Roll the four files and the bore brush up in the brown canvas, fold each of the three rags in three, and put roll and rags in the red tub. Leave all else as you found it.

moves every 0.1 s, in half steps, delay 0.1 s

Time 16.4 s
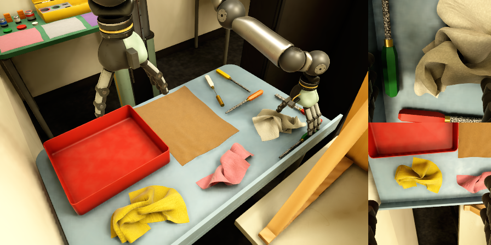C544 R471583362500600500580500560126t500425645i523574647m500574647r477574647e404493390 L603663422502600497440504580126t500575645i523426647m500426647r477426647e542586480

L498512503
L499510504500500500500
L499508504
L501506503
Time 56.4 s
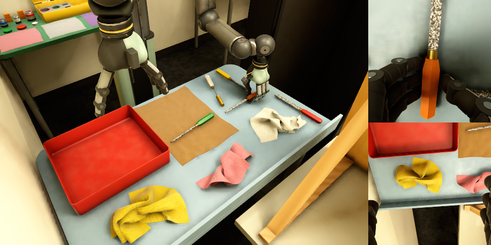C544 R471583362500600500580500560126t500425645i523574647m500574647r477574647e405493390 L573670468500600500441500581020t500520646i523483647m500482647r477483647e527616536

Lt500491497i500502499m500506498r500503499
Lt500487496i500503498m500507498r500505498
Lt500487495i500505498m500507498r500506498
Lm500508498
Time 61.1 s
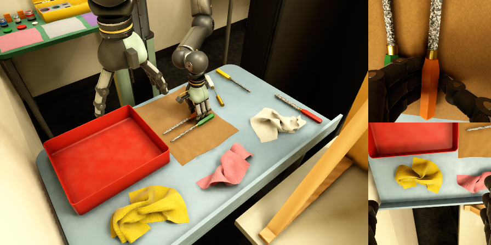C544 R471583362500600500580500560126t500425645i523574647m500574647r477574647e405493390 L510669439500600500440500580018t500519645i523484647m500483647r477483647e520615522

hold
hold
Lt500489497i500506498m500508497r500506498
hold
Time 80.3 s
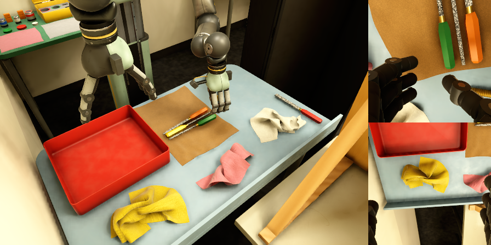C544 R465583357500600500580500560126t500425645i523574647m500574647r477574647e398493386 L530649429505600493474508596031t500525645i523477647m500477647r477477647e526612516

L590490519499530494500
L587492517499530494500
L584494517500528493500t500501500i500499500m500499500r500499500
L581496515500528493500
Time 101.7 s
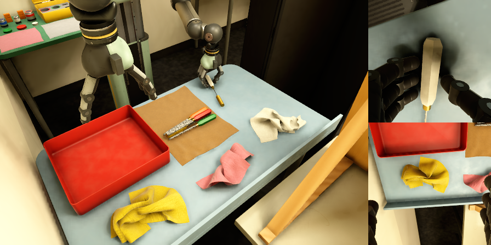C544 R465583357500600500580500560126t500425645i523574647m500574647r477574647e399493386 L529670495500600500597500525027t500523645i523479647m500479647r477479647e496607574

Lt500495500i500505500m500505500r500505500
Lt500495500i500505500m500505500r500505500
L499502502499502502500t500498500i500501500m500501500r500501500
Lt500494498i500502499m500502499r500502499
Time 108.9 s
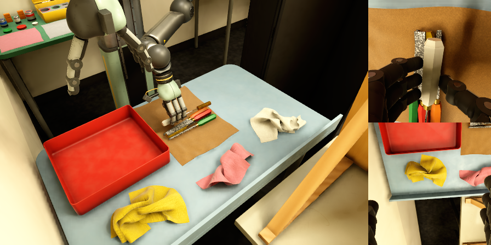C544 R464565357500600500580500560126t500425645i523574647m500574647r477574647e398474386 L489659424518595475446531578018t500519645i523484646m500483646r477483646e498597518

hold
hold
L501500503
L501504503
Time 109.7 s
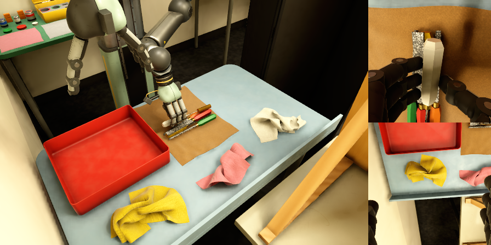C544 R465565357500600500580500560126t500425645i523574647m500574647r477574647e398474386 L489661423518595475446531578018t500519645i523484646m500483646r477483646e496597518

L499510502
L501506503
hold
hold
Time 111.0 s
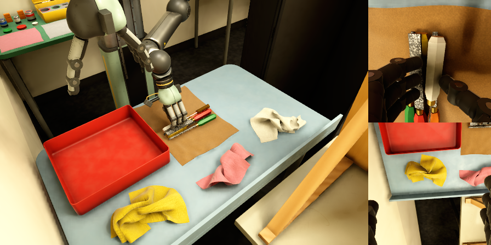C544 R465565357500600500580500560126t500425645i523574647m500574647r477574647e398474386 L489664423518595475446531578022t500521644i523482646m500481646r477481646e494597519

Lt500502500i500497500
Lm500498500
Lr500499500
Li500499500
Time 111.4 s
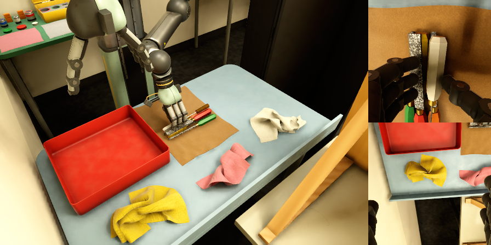C544 R465565357500600500580500560126t500425645i523574647m500574647r477574647e398474386 L489664423518595475446531578027t500523645i523479646m500478646r477479646e494597519

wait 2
L499492504
L498482506
L498472506
L498464506
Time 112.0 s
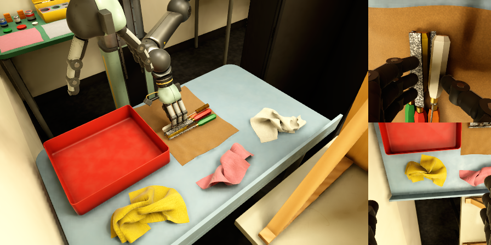C544 R464565357500600500580500560126t500425645i523574647m500574647r477574647e398474386 L489662424518595475446531578027t500523645i523478646m500478646r477478646e495597519

L500464507
L503468509t500501500i500499500m500499500r500499500
L512472510500498500500
L526476512502498501500t500502500i500498500m500498500r500498500
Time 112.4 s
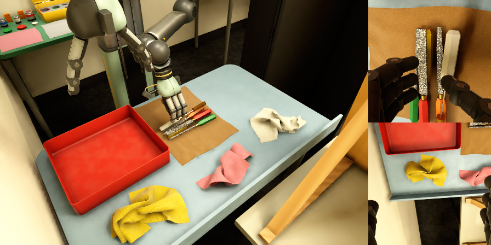C544 R465565357500600500580500560126t500425645i523574647m500574647r477574647e398474386 L489656425518595475446531578027t500523645i523478646m500478646r477478646e502597517

L543480514503500502500
L562480519505498503500t500502500i500498500m500498500r500498500
L574480525505498503500
L585480527505498503500t500502500i500498500r500498500
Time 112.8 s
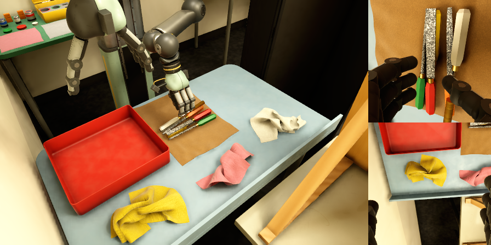C544 R464565357500600500580499560126t500425645i523574647m500574647r477574647e398474386 L498651428517596477445529578031t500525645i523476646m500476646r477476647e511596517

L593482530507498504500i500499500m500499500r500499500
L596484530506498506500t500502500i500498500m500498500r500498500
L594486529506498506500r500499500
L587488529505498503500t500502500i500498500m500498500r500498500
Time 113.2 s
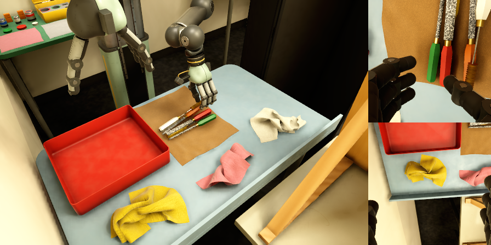C544 R465565357500600500580500560126t500425645i523574647m500574647r477574647e398474386 L515647433515597481443524579034t500527645i523475646m500475647r477475647e518597524

L579488526505498503500r500499500
L567490523505498503500t500502500m500498500r500498500
L548494518i500499500m500499500r500499500
L530496513
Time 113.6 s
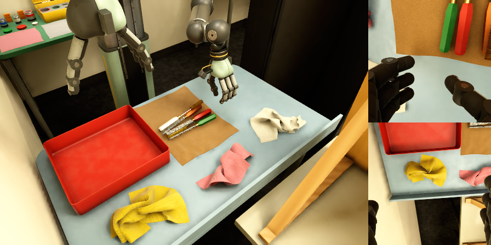C544 R465565357500600500580500560126t500425645i523574647m500574647r477574647e398474386 L535645439511598485441518579038t500529645i523473647m500473647r477473647e519597528

L514498507
L505498503
hold
hold
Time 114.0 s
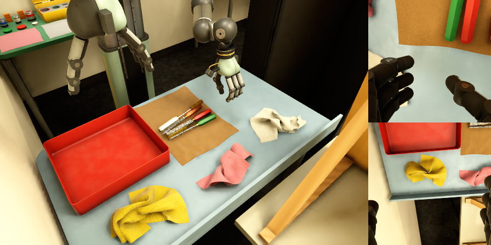C544 R465565357500600500580500560126t500425645i523574647m500574647r477574647e398474386 L539644440511598486441518579039t500529645i523472647m500472647r477472647e519597529

R502502504500498500500t500501500i500499500m500499500r500499500
R504506508500496500500t500505500i500495500m500495500r500495500 L500498500502500501500
R506512509500492500500 L499500497t500499500i500501500m500501500r500501500
R509518511500488500500t500505500i500495500m500495500r500495500 L501500496
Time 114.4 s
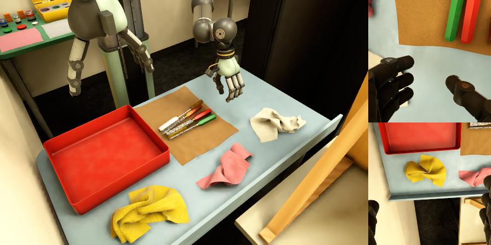C544 R465565357500600501580499561126t500425645i523573647m500573647r477573647e399474385 L539644440511598486441518579040t500529645i523472647m500472647r477472647e519597528

R513526513500484500500t500506500i500496500m500496500r500496500 L501500496t500497500m500502500r500502500
R515532517498482499500i500495500m500495500r500495500 L500500493502500501500t500499500i500501500m500501500r500501500
R517538518498478499500t500506500i500493500m500493500r500493500 L501502491
R520544520500476500500t500508499i500491499m500491499r500491499 L501502488502500501500t500499500i500501500m500501500r500501500
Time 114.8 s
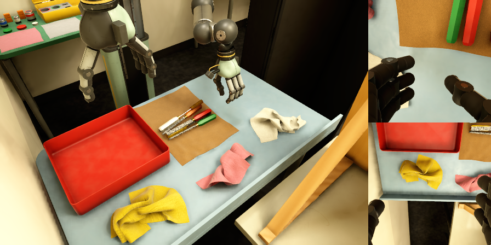C544 R468571360500600500572499569114t500433646i523565647m500565647r477565647e401477384 L539645438510599487441516579036t500528645i523473647m500474647r477474647e519597526

R522548522500474500500t500508499i500490499m500490499r500490499 L501502488
R523552523500472500500t500508500i500491500m500491500r500491500e528532487 L501502488501500503500i500501500
R525556524500470500500t500507500i500495500m500495500r500495500e529540485 L502504487502500504500t500497500i500502500m500502500r500502500
R527558525498468499500t500507500i500494500m500494500r500494500e533544486 L500504486503500502500t500499500m500501500r500501500
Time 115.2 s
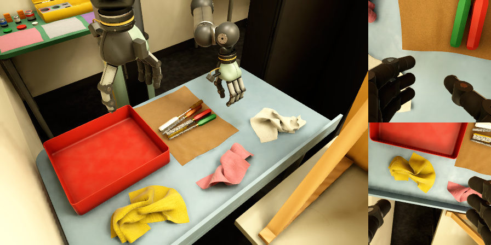C544 R472582364500600501557499582094t500442645i523554646m500554646r477554646e406482382 L539646435509599488441515579035t500527645i523474647m500474647r477474647e518596522

R528562526498466499500t500507500i500495500m500495500r500495500 L501504484t500497500m500501500r500502500
R530564527500464500500t500508500i500494500m500494500r500494500e538544489 L500504486503500502500t500500501r500501500
R529566529500466500500t500509500i500495500m500495500r500495500e539542492 L502504487t500500501
R529568529500466500500t500509500i500494500m500494500r500494500 L501506484502500501500t500501500i500501500m500501500
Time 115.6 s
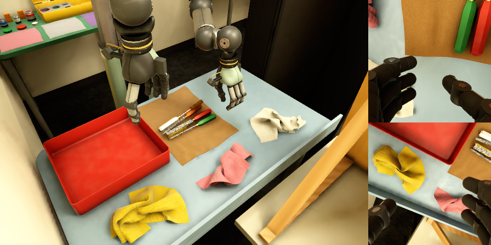C544 R478596368500600500534500594080t500449645i523548647m500548647r477548647e413490379 L539647431507599491440512579032t500525645i523476646m500476646r477476647e517596517

R530568527498464499500t500508500i500492500m500492500r500492500 L501506484503500502500t500500499
R529568529498464499500t500507499i500490500m500490500r500490500 L501506484503500502500t500499499i500501500m500501500r500501500
R529568529498466499500t500507499i500489500m500489500r500489500 L501506484t500499500
R530566527500466500500t500508500i500495500m500495500r500495500e544554503 L500506486501500503500t500499500i500501500m500501500
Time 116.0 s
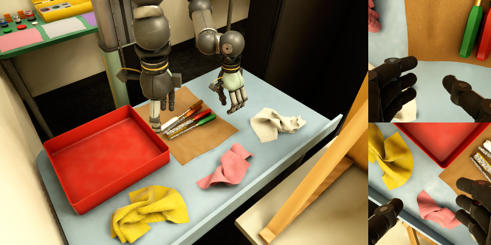C544 R484610373500600500511500599066t500457645i523541646m500541646r477541646e423499379 L540649428506600493440509580032t500526645i523476646m500476646r477476647e515595512

R528566526500468500500t500510500i500495500m500495500r500495500 L500506486502500504500t500498500i500501500m500501500r500501500
R525560524499472497500t500510500i500495500m500495500r500495500 L500506486503500502500t500499500e494494472
R515536517499482497500t500505500 L500504493e501504488
R504510508t500504500i500495500m500495500r500495500 Le501506506
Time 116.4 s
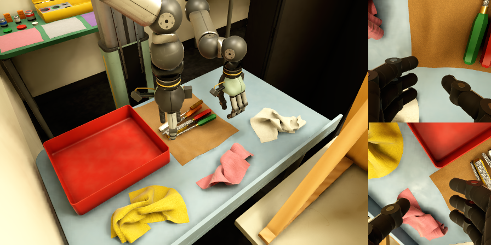C544 R491626379500600500484500599046t500467645i523532647m500532647r477532647e432509380 L540651424504600495440506580029t500524645i523477646m500477646r477478646e513593506

Rt500504500i500498500m500498500r500498500 Le497504512
Rt500514497i500493499m500493499r500493499 Le495504511
Rt500501500i500499500m500499500r500499500
Ri500499500m500499500r500499500 Le494502508
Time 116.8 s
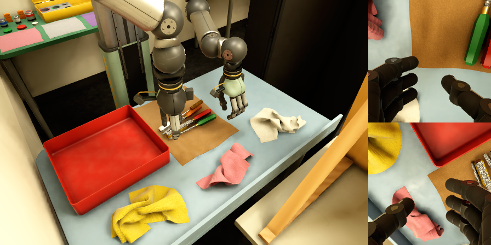C544 R492628380501600500481500598038t500472645i523528647m500528647r477528647e432510380 L540651423504600496440506580029t500524645i523477646m500477646r477478646e513594509

R502502501500498500500t500499501i500499500m500499500r500499500 L498500499
R511522509500490500500t500499500i500499500m500499500r500499500 L501502496
R518546519500480500500t500507498i500497499m500497499r500497499 L499504490501500503500e496498485
R527562525499474502500t500501500i500499500m500499500r500499500e542554516 L501512488503500502500e496496481
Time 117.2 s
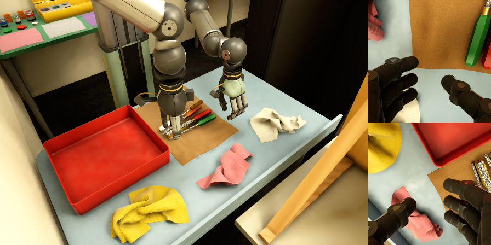C544 R493630380501600500478500598033t500474645i523525646m500525646r477525646e434511381 L540651423504600496440506580029t500524645i523477646m500477646r477478646e512595510

R529568524499472502500i500501500m500501500r500501500e543562521 L502518487503500502500
R530576527500470500500t500510497i500495499m500495499r500495499 L501522484502500504500
R530578527498470499500t500499501i500500501m500500501r500500501e544564531 L497526483502500504500
R528572526498472499500t500501500i500500501m500500501r500500501e536568533 L497526486502500501500
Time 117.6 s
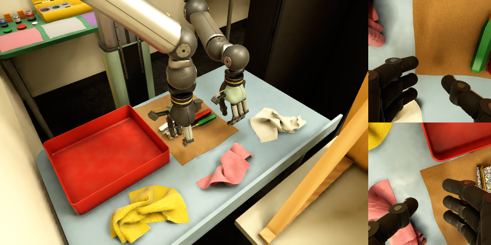C544 R499645385499600501458499591028t500478644i523524646m500524646r477524646e443523385 L540655419501600498440502580029t500524645i523477646m500477646r477478646e511593505

R524566525498476499500t500496502i500500501m500500501r500500501 L498526489502500501500
R518550519500482500500 L498520492502500501500
R513532513500488500500 L499512494502500501500
R506516509499494497500
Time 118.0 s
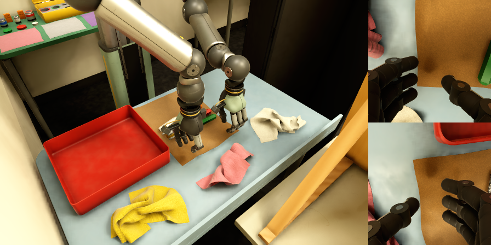C544 R504659390500600500444500583027t500478644i523523647m500523647r477523647e451536392 L539661417500600500440500580029t500524645i523477646m500477646r477478646e510591500

R501504503 L499500502
hold
L499498502
hold
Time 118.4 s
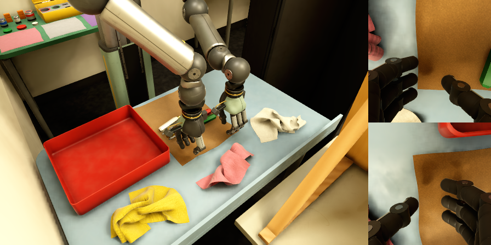C544 R506662391501600500440500580027t500477645i523522647m500522647r477522647e451537393 L539662416500600501440499580029t500524645i523477646m500477646r477478646e510591499

hold
R498498503
R498496503
R498496503
hold
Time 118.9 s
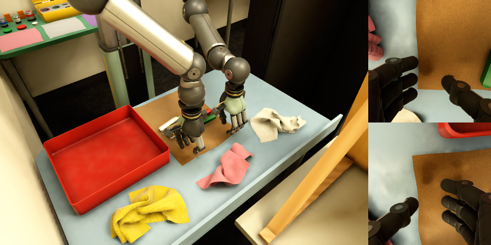C544 R505662391501600500440500580027t500477645i523522647m500522647r477522647e451537393 L539662416500600501440499580029t500524645i523477646m500477646r477478646e510591499

hold
R498508503 L497508505
R496518507499498502500e502524511 L494518508
R494524508e501534513 L493524510
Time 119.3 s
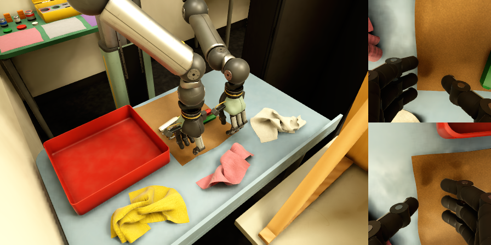C544 R505663391500600500440500580027t500477645i523522647m500522647r477522647e451538393 L539663416500600501440499580029t500524645i523477646m500477646r477478646e510591499

R494526506 L495524511498500499500
R495520504 L496520507
R498512503500500500500 L498512503e506498499
R499508502 L499508502
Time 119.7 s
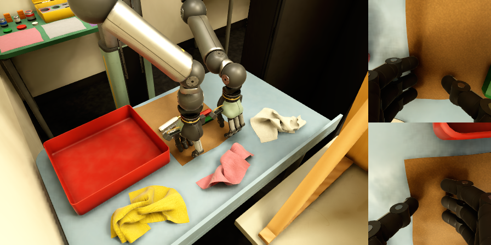C544 R504668392500600500440500580027t500477645i523522647m500522647r477522647e451543395 L538668418500600500440500580029t500524645i523477646m500477646r477478646e508592500

R499506502 L501508503
R500504500
R499502502 L500500500
Rt500499500
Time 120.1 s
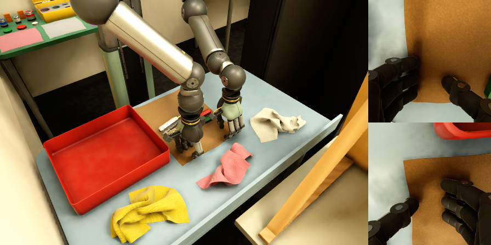C544 R504669392500600500440500580027t500477645i523522647m500522647r477522647e452544396 L538670418500600500440500580029t500524645i523477646m500477646r477478646e509592501

hold
Rt500498500
R499502502
hold
L501500503
hold
L499502502
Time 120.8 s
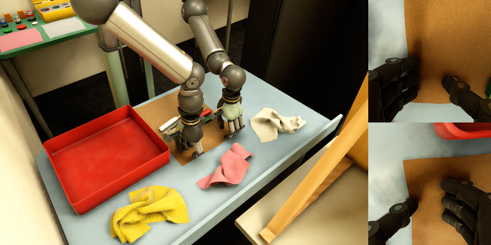C544 R504669392500600500440500580028t500476645i523522647m500522647r477522647e452544396 L538670417500600500440500580029t500524645i523477646m500477646r477478646e509591500

Li500501500
hold
Rr500499500 Lm500501500
hold
hold
Rt500498501
Li500500501m500500501
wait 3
Rt500502501i500496500m500496500r500497500 L498502503t500497500i500504500m500504500r500503500
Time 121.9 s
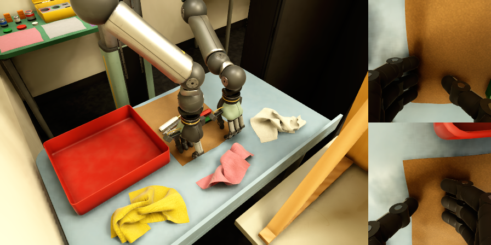C544 R504669392500600500440500580028t500476645i523522647m500522647r477522647e452544396 L538670417500600500440501580028t500524645i523478647m500478647r477478646e509591500

R498502503t500505500i500495500m500495500r500495500 L497502505t500496500i500506500m500506500r500505500
R497502505i500495500m500495500r500495500 L497502508t500496500
R493502507t500506500i500495500m500494500r500494500 L497502508t500496500i500506500m500506500r500505500
R493502507t500505500i500495500m500494500r500494500 L494502508t500496500i500505500m500506500r500505500
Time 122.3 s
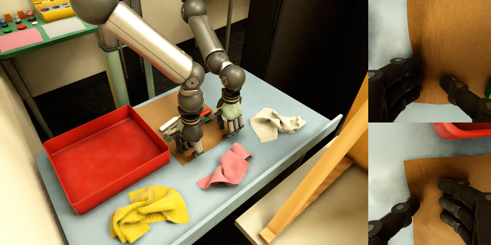C544 R504669392500600500440500580022t500479645i523519647m500519647r477520647e452544396 L538670418500600499440501580022t500522645i523482647m500482647r477481646e509592501

R493502507t500505500i500495500m500495500r500495500e494512501 L494502508t500496500i500505500m500505500
R493502507t500505500i500495500m500494500r500494500e492514502 L494502508t500496500i500505500m500505500r500505500
R494502506t500505500i500494500m500494500r500494500e492514502 L494502508t500496500i500505500m500505500r500505500
R494502506t500505500i500494500m500494500r500494500 Lt500496500i500505500m500505500
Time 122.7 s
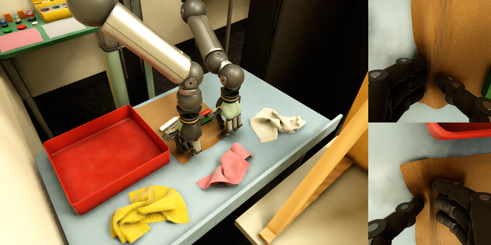C544 R503669393500600500440500580010t500485645i523512647m500513647r477513647e450545395 L537670419500600499440501580011t500517645i523489647m500489647r477487646e508592502

Rt500505500i500494500m500494500r500494500 L498502506t500496500i500505500m500505500r500505500
Rt500505500i500494500m500494500r500494500 Lt500496500i500505500m500505500r500505500
Rt500505500i500494499m500494499r500494499 Lt500496500i500505500m500505500r500505500
Rt500501499i500494499m500498499r500493499 Lt500495500i500505500m500505500r500505500
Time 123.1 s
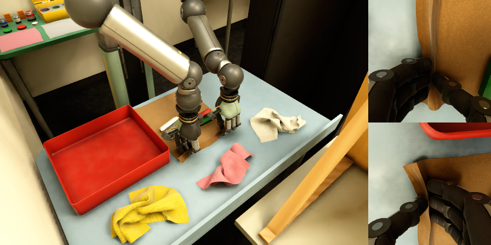C544 R503669394500600500440500580001t500489645i523506647m500507647r477508647e449546395 L537670419500600500440501580001t500513645i523494647m500494647r477493646e508593503

Rt500505498i500498499m500495498r500497499 Li500505500m500505500r500505500
Rt500513494i500495497m500490496r500495497 Lt500498499i500501499m500502499r500503500
Rt500520490i500491495m500487494r500491495 Lt500489495i500505497m500507497r500504498
Rt500522488i500490495m500485494r500490495 Lt500481491i500509495m500512495r500508496
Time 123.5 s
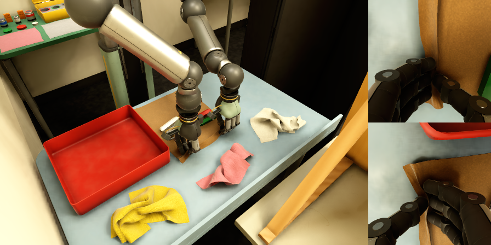C544 R503669394500600500440500580000t500489645i523502646m500507647r477503646e449546395 L537670419500600500440500580000t500513646i523498647m500495648r477497647e508593503

Lt500476488i500512495m500515494r500510495
Ri500496498 Lt500477488i500511495
hold
Lm500515493
